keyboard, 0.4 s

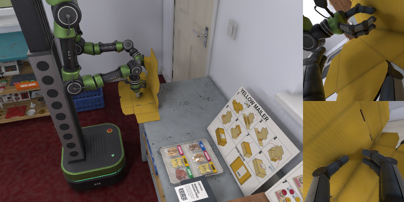R -86 950 1274, 24 78 58, 29 -62 73, 31, tips 0 -20 143, 12 28 147, -12 28 147. L -60 846 1352, 35 12 -93, 57 76 32, 126, tips 0 75 145, 12 -74 146, -12 -74 146. Base. Camera 977, -2 63 77, 100 3 0

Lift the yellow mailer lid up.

R> z39 thumb 0 -5 -2 L> a18 f2 s4 i2 e1 l4
